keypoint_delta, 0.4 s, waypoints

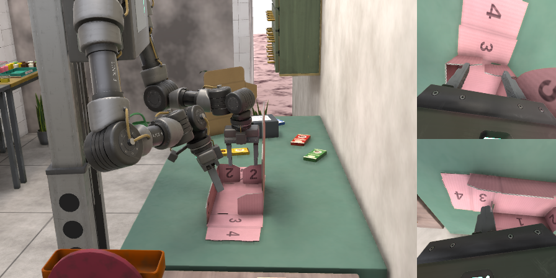R 6 553 1301, 35 93 -5, -18 12 98, 0. L 90 572 1553, 2 100 5, 99 -2 -13, 73. Base. Camera 654, -1 30 95, 100 4 0

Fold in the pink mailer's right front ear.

R450524494490503486477508491 L500513502501502500492498501 B500500500
